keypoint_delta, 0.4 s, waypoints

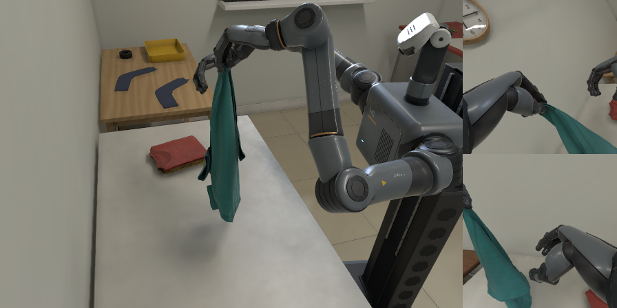R -45 465 1003, 8 64 -76, -96 -16 -24, 41, tips 17 18 124, 26 75 125, 6 76 125, -15 76 121. L -9 328 834, -48 86 15, 83 50 -25, 0, tips 15 -40 125, 24 -53 126, 6 -52 126, -13 -48 121. Base. Camera 1671, 1 58 81, 100 -2 0

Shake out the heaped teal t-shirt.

R500500500496499499504501501t500500500i500500500m500500500r500500500 L500499500t504475490i499514494m500510495r500499500 B500500501
